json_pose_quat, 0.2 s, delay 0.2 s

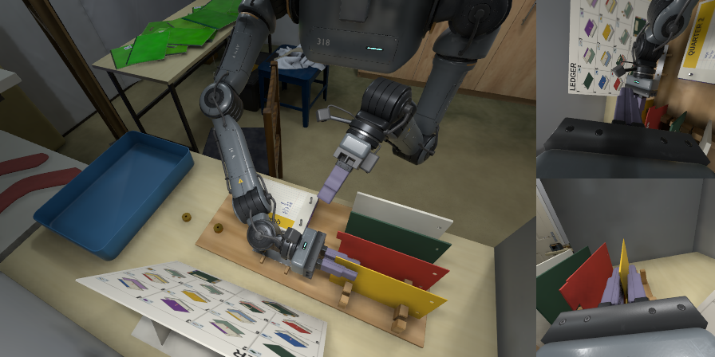R 562 170 124, -1 100 -1, 100 1 0, 14. L 495 78 259, 72 -25 -65, -67 0 -74, 0. Base. Camera 817 141 704, -55 -33 -77, -43 90 -7
{"right": {"position": [0.562, 0.170, 0.124], "rotation": [0.501, -0.500, -0.503, -0.496], "gripper": 0.014}, "left": {"position": [0.495, 0.078, 0.259], "rotation": [0.204, -0.604, 0.678, -0.365], "gripper": 0.000}, "base": [0.000, 0.000, 0.000]}

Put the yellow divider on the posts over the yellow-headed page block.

{"right": {"position": [0.563, 0.169, 0.128], "gripper": 0.000}}
